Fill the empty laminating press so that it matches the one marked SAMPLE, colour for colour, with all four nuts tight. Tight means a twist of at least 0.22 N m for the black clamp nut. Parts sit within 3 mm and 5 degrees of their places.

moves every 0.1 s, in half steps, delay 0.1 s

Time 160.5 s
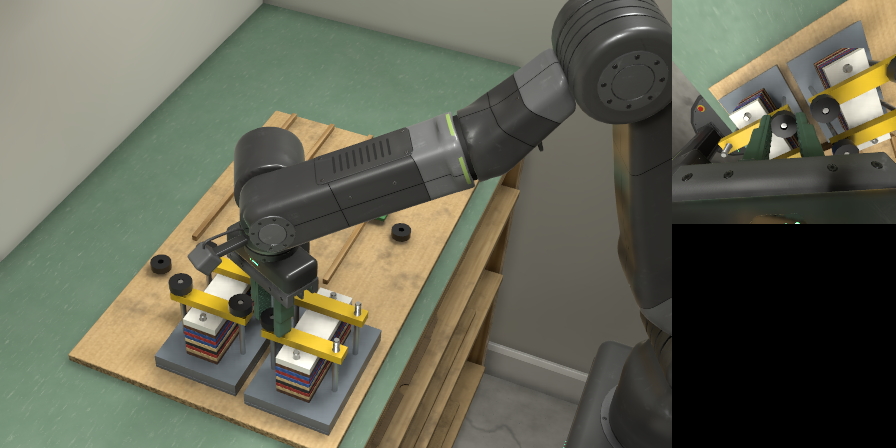C541 R484720457500600500451500587027e565616448

R504500502500624500500
R504500502500624500500
R504500502500622500500
R502500501500622500500
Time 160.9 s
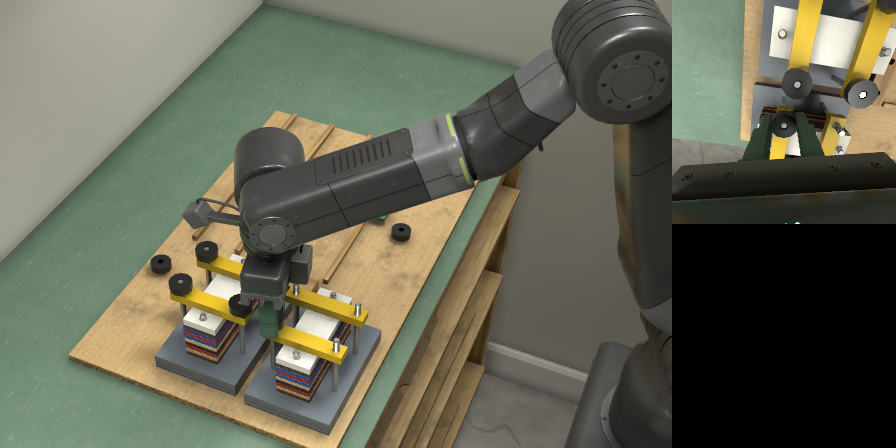C541 R484720457500600500538500592027e565616448

R502500501500622500500
R502500501500622500500
R504500502500622500500
R504500502500624500500
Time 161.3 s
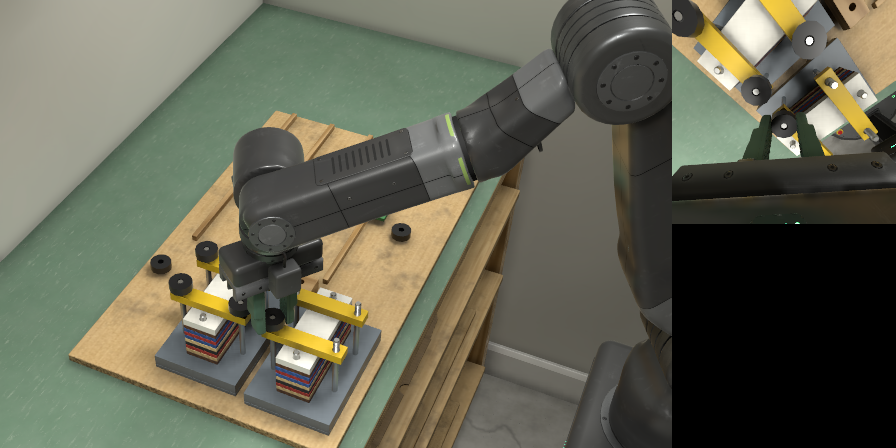C541 R484720457500600500596500528027e565616448

R502500501500624500500
R502500501500622500500
R502500501500622500500
R502500501500622500500
